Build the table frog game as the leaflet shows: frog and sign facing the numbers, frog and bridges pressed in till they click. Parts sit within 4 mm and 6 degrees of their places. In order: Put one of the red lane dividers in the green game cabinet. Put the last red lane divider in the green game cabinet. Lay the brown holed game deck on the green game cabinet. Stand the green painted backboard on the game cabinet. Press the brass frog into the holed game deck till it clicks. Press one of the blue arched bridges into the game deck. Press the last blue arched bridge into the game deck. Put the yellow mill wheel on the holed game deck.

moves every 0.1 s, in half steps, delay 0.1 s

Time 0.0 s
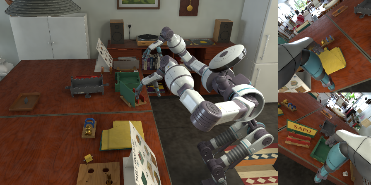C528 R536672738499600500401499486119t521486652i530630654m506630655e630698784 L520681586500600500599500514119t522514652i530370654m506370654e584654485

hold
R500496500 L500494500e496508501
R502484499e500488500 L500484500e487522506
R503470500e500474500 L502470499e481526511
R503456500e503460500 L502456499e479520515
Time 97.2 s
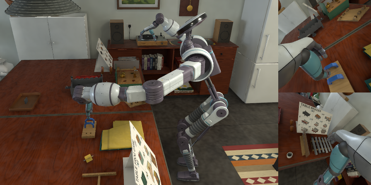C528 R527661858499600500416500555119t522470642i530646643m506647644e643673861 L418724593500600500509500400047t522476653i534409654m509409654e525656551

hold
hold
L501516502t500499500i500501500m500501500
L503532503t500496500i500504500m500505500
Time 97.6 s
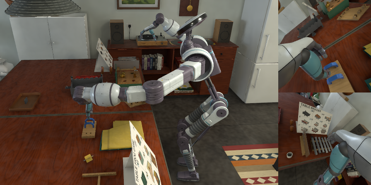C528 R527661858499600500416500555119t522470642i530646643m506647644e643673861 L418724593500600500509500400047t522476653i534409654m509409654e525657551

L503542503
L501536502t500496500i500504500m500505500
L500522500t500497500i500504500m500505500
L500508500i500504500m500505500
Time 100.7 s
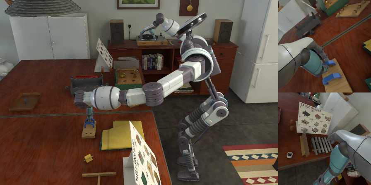C528 R527661858499600500416500555119t522470642i530646643m506647644e643673861 L419731593500600500509500400008t522459653i534431654m509432654e524660552

L500434500e502474496
L500438500e500480497
L500456500e503484497
L500478500
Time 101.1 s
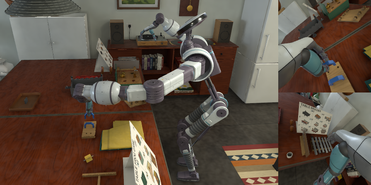C528 R527661858499600500416499555119t522470642i530646643m506647644e643673861 L419719593500600500509500400008t522459653i534431654m509432654e525655551

hold
hold
hold
L501482502
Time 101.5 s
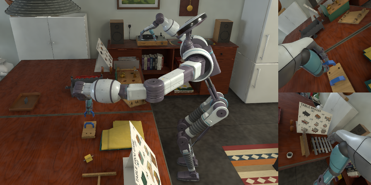C528 R527661858499600500416500555119t522470642i530646643m506647644e642673861 L419716593500600500509500400008t522459653i534431654m509432654e525654550

L502460506500498500500
L511434516500496500500
L522420531500492500500
L541416557500486500500e533468471
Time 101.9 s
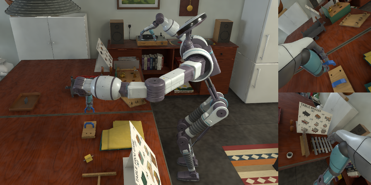C528 R527661858499600500416500555119t522470642i530646643m506647644e642673861 L420707595500600500511500401008t522459653i534431654m509432654e526652549

L558422580500478500500e545468464
L572440599502474499500e551476461
L578456607502472499500e545484467
L579476611502472499500e542492472
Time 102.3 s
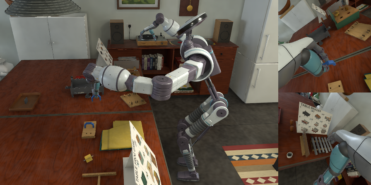C528 R527661858499600500416500555119t522470642i530646643m506647644e643673861 L432693612500600499526499404008t522459653i534431654m509432654e535646543

L579482614503472500500e530490480
L580492615503472500500
L582498614503472500500
L579498617503470500500
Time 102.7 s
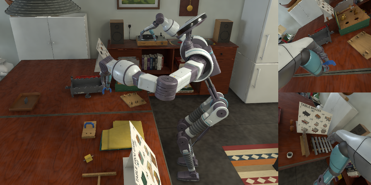C528 R527661858500600500416500555119t522470642i530646643m506647644e642673861 L448690635500600499545499411008t522459653i534431654m509432654e541644539

L576500619503470500500e482484513
L571502623502470499500e464480526
L566500626500470500500e447476540
L561502627500470500500e434478552
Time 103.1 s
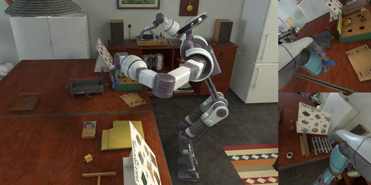C528 R527661858499600500416499555119t522470642i530646643m506647644e643673861 L463690660500600499563499423008t522459653i534431654m509432654e538641541

L555498629501470502500e421472571
L551500630503470500500e413470585
L548502633500470500500e403468605
L541500634500470500500e400470626
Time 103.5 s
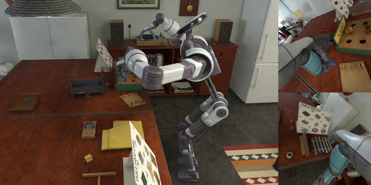C528 R527661858500600500416500555119t522470642i530646643m506647644e643673861 L473690686500600499579500438008t522459653i534431654m509432654e522635555

L536498638500470500500e403466641
L531500637500470500500e410468653
L526500638500470500500e419472664
L522496639500470500500e432474669
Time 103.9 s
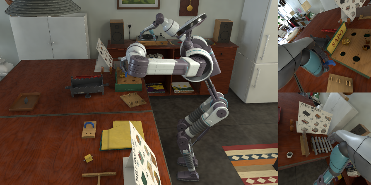C528 R527662858500600500416500555119t522470642i530646643m506647644e642673861 L479691710501600499589499454008t522459653i534431654m509432654e502629582

L519500639500472500500e445480676
L516506639498472501500e459484680
L513506639498470501500e474484678
L513512639498470501500e485496676
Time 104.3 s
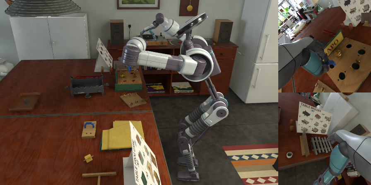C528 R527661858500600500416500555119t522470642i530646643m506647644e642673861 L483690742501600499597499476008t522459653i534431654m509432654e490625618

L512518637500472503500e497506671
L511530633501472502500e507516665
L510542623501474502500e515524653
L509558600500480500500e515536625
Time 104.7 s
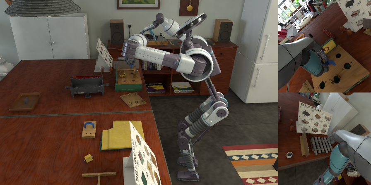C528 R527661858500600500416500555119t522470642i530646643m506647644e642673861 L485695769501600499600499496008t523459653i534431654m509432654e489625653

L506562571501486502500e512556590
L501560538501492502500e501580547
L499546514501496502500e495582515
L498526501e496550501
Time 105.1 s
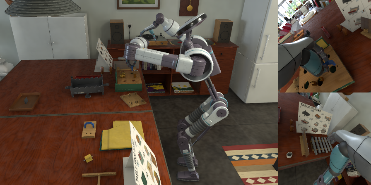C528 R527661859499600500416500555119t522470642i530646643m506647644e642673861 L486706783501600498600499506008t523459653i534431654m509432654e491636673

Le497520497
hold
L500502500
hold
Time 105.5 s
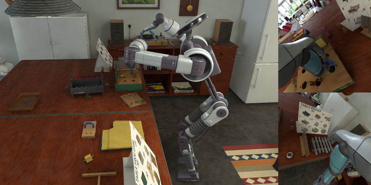C528 R527661858499600500416500555119t522470642i530646643m506647644e642673861 L486709783501600499600499506008t523459653i534431654m509432654e490643673

hold
hold
L499502498
hold
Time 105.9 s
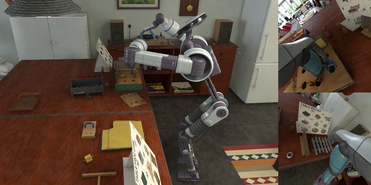C528 R527661858499600500416500555119t522470642i530646643m506647644e643673861 L486709783501600499600499506008t523459653i534431654m509432654e490643673

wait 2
L500502500
L500506500
L500510500501500502500
L500512500
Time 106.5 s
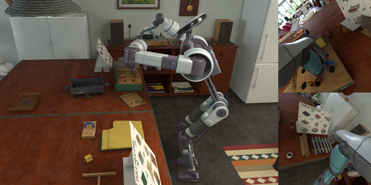C528 R527661858499600500416500555119t522470642i530646643m506647644e643673861 L486710783501600499600499506008t523459653i534431654m509432654e490643673

L500512500
L500510500e499518498
L500510500e499530498
L500510500e499536498
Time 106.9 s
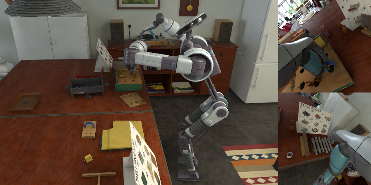C528 R527661858499600500416500555119t522470642i530646643m506647644e643673861 L486712783500600499600500506008t523459653i534431654m509432654e490645673

L500512500e499528498
L500512500e500518500
L500512500
L500510500
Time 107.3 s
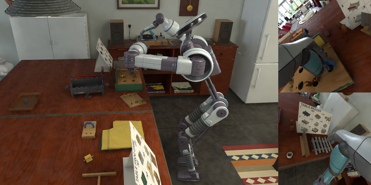C528 R527661858499600500416500555119t522470642i530646643m506647644e642673861 L486714783500600499600500506008t522459653i534431654m509432654e490651673

L500510500
L500500500
hold
hold
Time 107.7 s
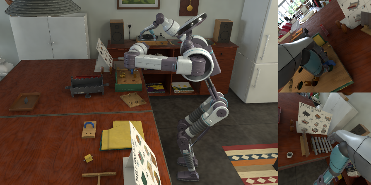C528 R527661858499600500416499555119t522470642i530646643m506647644e643673861 L486715783500600499600500506008t523459653i534431654m509432654e490652673

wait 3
L500506500
L500510500
L500514500
L500518500
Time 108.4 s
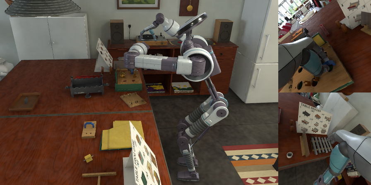C528 R527661858499600500416499555119t522470642i530646643m506647644e643673861 L486715783500600499600500506008t523459653i534431654m509432654e490652673

L500522500
L500524500
L500526500
L500526500
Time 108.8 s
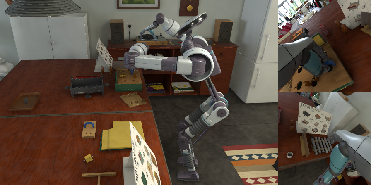C528 R528661858499600500416499555119t522470642i530646643m506647644e643673861 L486716783500600500600500506007t523460653i534431654m509432653e490653673

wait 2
L500516500
L500510500
L500504500
L500498500
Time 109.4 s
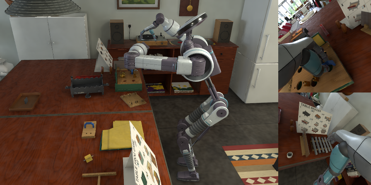C528 R527661858499600500416499555119t522470642i530646643m506647644e643673861 L486716783500600500600500506008t523460653i534432654m509433653e490653672

L500498500
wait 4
L503496500
hold
hold
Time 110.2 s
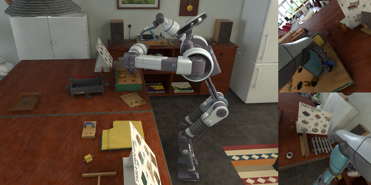C528 R527661858499600500416500555119t522470642i530646643m506647644e643673861 L486716783500600499600500506008t523460653i534432654m509433653e490653673

L500498500
hold
Lt504475491i498511495m499512494
Lt501491498i499504499m500504498
Lt500501500i500499500m500499500
hold
Li500499500
Lt500500499m500499500
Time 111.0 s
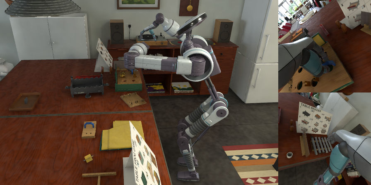C528 R527661858499600500416500555119t522470642i530646643m506647644e643673861 L486715783500600499600500506012t523463653i534429654m509431654e490653673

Lt500502500i500497500m500497500
Lt500506500i500491500m500490500
Lt499507500i500489500m500488500
Lt499504500
Lt499500500
